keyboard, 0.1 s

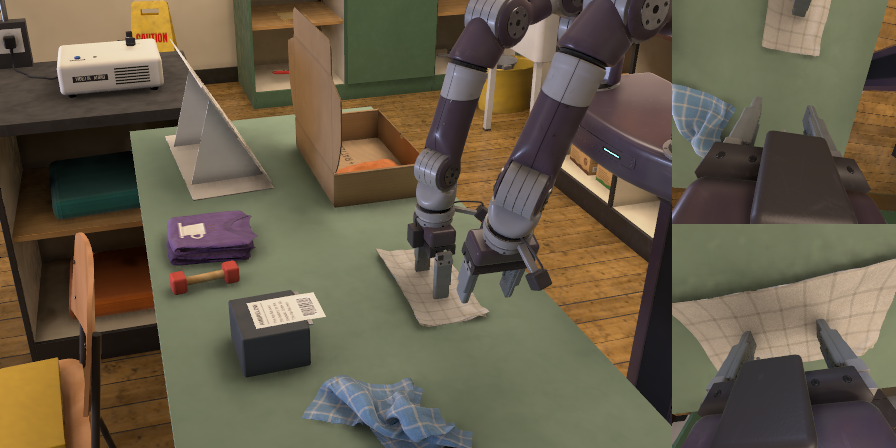R 170 799 1300, 0 100 1, -25 -1 97, 88. L 223 673 1062, -10 93 36, 97 1 24, 60. Base. Camera 815, 0 47 89, 100 1 0

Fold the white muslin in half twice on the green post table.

R> f2 w1
